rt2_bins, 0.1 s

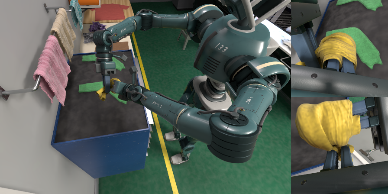R 576 44 1145, 8 56 -82, -44 76 48, 7. L 538 13 1131, 46 -75 -47, -78 -9 -61, 4. Base. Camera 506 489 1639, -14 -60 -79, -98 18 4

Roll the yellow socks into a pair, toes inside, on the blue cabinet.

0 128 128 127 122 125 128 240 128 128 128 122 125 128 246 128 128 128
